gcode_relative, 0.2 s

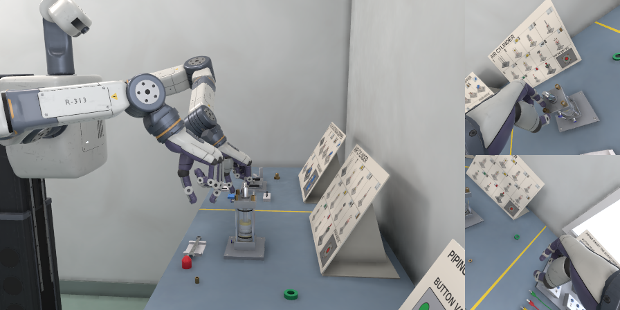R 500 -369 273, 0 0 -100, 98 17 0, 12, tips 15 28 124, 16 66 126, 7 44 74, -10 40 66, -22 39 60. L 538 22 175, 0 0 -100, -99 -14 0, 7, tips 15 -32 124, 15 -62 125, 6 -45 63, -10 -42 57, -22 -42 51. Base. Camera 629 -1146 517, -9 98 -20, 100 9 -1

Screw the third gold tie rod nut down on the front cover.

T1 G91 G1 X0.0 Y0.0 Z0.0 A0.0 B0.0 C0.0 S12.0
T2 G91 G1 X0.3 Y0.5 Z0.3 A-0.4 B-0.1 C20.9 S8.1
T2 M100 (thumb) -0.1 1.1 0.0
T2 M100 (middle) 0.0 2.4 5.7
T2 M100 (ring) 0.0 0.7 3.3
T2 M100 (little) 0.3 1.2 3.5
